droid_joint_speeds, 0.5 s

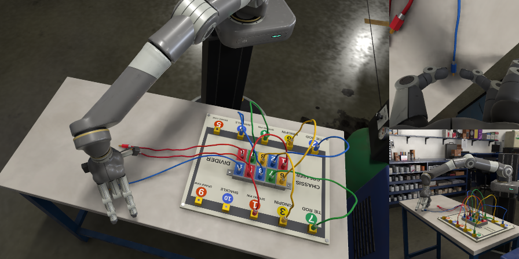R joints 41 71 -22 49 6 74 -89, 546 -569 34, 5 1 -100, 99 13 5, 23, tips 0 -25 158, 30 124 157, 0 22 160, -30 122 159. Torso joints 811. Base. Camera 986 -405 919, -55 12 -83, 22 98 0

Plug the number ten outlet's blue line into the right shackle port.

[0.01, 0.08, 0.02, -0.04, 0.02, -0.06, 0.01, 0.85, 0.000, 0.000, 0.000, 0.000, 0.000, 0.000, 0.000, 0.000, 0.000, 0.000, 0.000, 0.000, 0.000, 0.000, 0.000, 0.000]
